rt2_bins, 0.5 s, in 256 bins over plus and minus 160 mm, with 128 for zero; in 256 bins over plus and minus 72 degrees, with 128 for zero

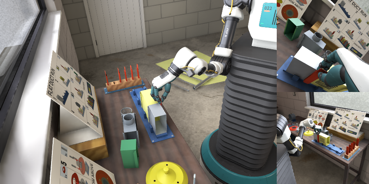R 557 -286 919, 13 -5 -99, 79 -60 14, 0, tips 14 40 123, 24 52 125, 5 53 124, -10 43 56, -22 42 50. Base. Camera 1207 197 1521, -60 -57 -56, -63 77 -10

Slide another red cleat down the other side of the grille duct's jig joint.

0 129 128 145 128 128 128 218 129 122 129 128 135 128 129 134 129 128 126 133 128 126 132 128 128 128
